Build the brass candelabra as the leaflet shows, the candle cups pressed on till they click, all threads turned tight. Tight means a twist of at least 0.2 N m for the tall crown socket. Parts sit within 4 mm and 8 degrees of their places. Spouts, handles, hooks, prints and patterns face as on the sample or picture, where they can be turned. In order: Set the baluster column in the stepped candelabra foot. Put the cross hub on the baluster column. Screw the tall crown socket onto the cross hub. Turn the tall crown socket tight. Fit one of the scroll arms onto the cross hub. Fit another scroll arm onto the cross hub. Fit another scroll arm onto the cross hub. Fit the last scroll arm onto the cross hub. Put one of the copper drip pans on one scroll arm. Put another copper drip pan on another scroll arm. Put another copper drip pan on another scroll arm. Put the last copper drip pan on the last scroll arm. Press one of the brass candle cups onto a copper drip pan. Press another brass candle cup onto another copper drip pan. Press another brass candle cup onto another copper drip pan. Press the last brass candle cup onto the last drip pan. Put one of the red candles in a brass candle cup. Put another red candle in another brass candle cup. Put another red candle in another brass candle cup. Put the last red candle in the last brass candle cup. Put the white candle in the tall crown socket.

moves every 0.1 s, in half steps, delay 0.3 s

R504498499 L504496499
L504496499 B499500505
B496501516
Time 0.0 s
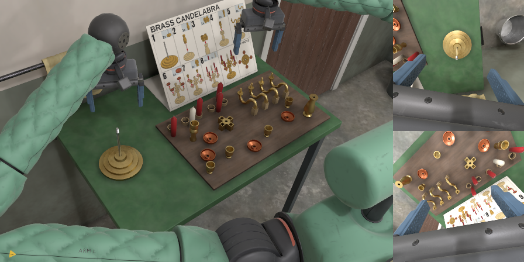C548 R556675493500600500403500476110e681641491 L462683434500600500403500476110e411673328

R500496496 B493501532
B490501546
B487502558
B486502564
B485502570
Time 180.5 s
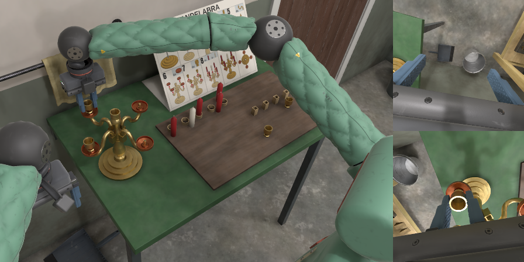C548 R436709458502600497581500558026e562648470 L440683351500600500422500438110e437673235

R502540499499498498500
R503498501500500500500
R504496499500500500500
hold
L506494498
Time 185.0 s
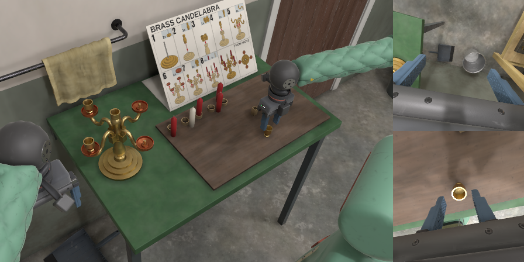C548 R579741479501600500581499558046e702667497 L440683352500600500422500438110e437674234

hold
hold
R500514500
R500528500501500502500
R502534499
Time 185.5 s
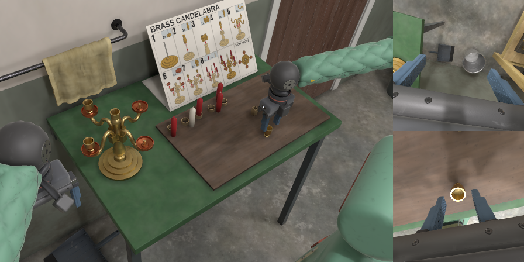C548 R579741479500600500581500558046e703667497 L440683352500600500422500438110e437674234

R503528501
R504518499
hold
R502498499
R502496499500500500469
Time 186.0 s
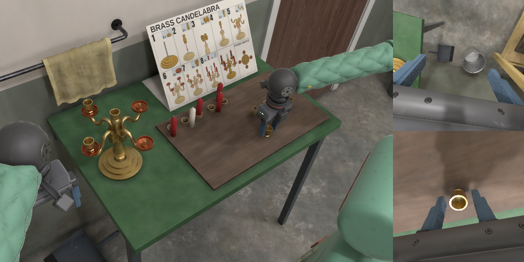C548 R579748479500600500581500558046e702670498 L440683352500600500422500438110e437674234

hold
hold
hold
hold
hold
hold
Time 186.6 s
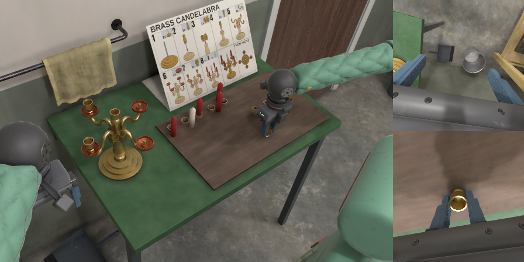C548 R579748479500600500581500558027e702671498 L440683352500600500422500438110e437674234

hold
R497476497
R487452494e479472501
R463440480e452456509
R436440466e421444516
R418446458e399444520
R413456455501500502500e393446516
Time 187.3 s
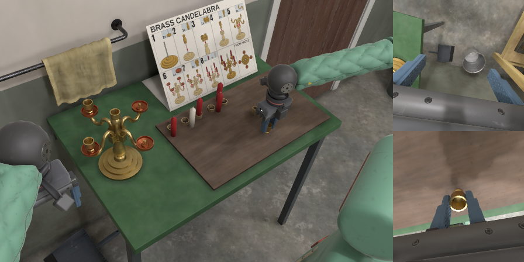C548 R577742478500600500581500558026e701668498 L440683352500600500422500438110e437674234

R412460453e392448512
R414458453e389452507
R414456453e390456502
R412456453e390458498
R412458453501500502500e391462493
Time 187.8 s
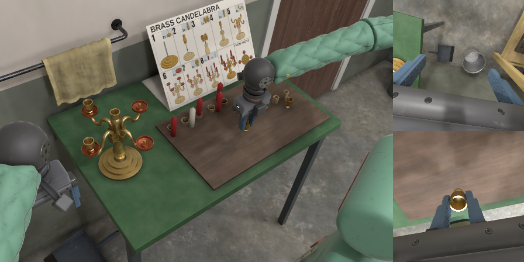C548 R554730467500600501581500558026e676653501 L440683352500600500422500438110e437674234

R412460453e394466490
R411458454e390468485
R413456455e398470482
R413458455e398474478
R415458455e401478475
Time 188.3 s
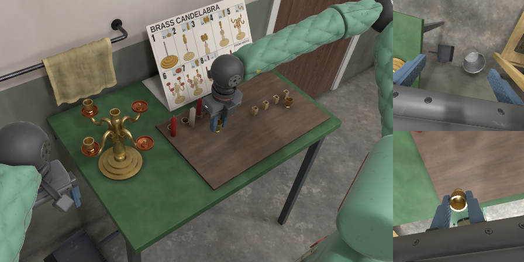C548 R529719454499600501581500558026e648641499 L440683352500600500422500438110e437674234

R412458452501500502500e400478471
R412458453e403480468
R412456453e401484464
R416458457501500502500e408488464
R418464458e410492463
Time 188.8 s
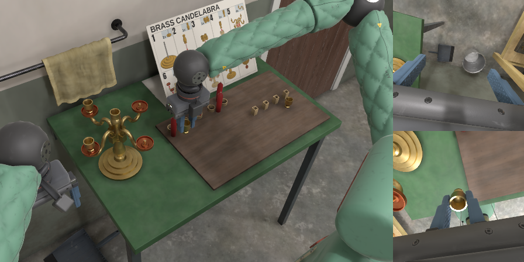C548 R505708441499600501581500558026e623632492 L440683352500600500422500438110e437674235

R429476462e419498466
R447498471e433508476
R470516481e453514489
R489516493499500503500
hold
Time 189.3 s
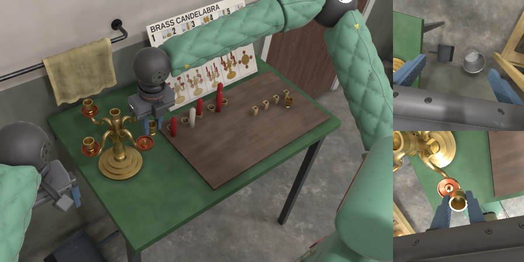C548 R483700430499600502581500558026e600628482 L440683352500600500422500438110e437673235

R504498500501500502500
hold
hold
R501500497
R503504497503500501500
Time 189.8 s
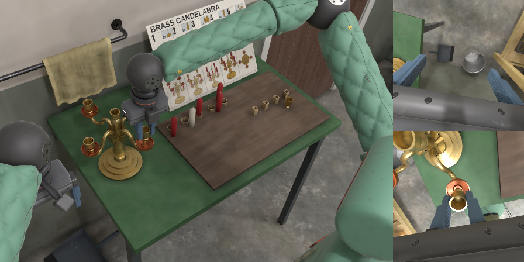C548 R480703429497600502581501558026e595629481 L440683352500600500422500438110e437673235

R503508497
R504508499501500502500
R504508499
R503506501
R503506501
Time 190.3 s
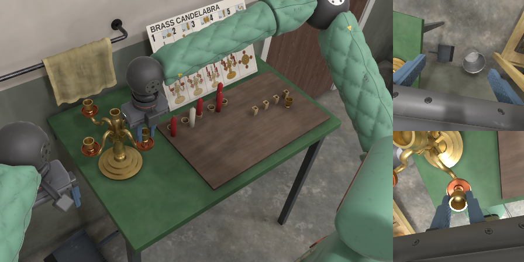C548 R480705428497600503581501558026e595629481 L440683352500600500422500438110e437673235

R502508499
R504508499
R504508499
R503508501
R503508501501500502500
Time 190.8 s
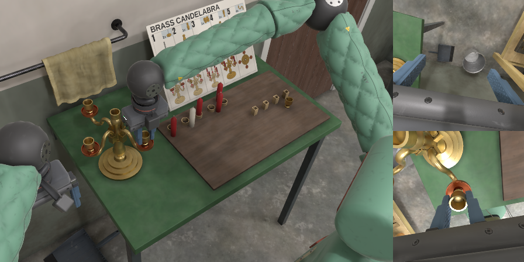C548 R480708428497600503581501558026e594630481 L440683352500600500422500438110e437673235

R503512501
R502516499
R502520499
R502522499500500500500
R503526501
